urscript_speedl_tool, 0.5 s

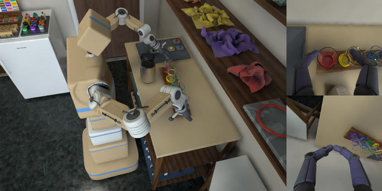R 254 930 623, 36 90 24, -56 0 83, 0, tips 0 -11 144, 0 4 144. L 231 1020 1235, 74 68 -3, 11 -17 -98, 83, tips 0 50 146, 0 -50 147. Base. Camera 1205, 1 77 64, 100 -2 0

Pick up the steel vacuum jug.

speedl(in_tool([0.000, 0.001, -0.001, 0.00, 0.00, 0.00]), a=5) # right
rq_move(244) # right
set_thumb([0.000, -0.014, 0.008]) # right
set_index([0.000, 0.029, 0.013]) # right
speedl(in_tool([0.025, 0.038, -0.014, -0.06, 0.12, -0.43]), a=5) # left
rq_move(7) # left
set_thumb([0.000, 0.042, 0.001]) # left
set_index([0.000, -0.043, 0.001]) # left
set_base([0.000, 0.000, 0.000])
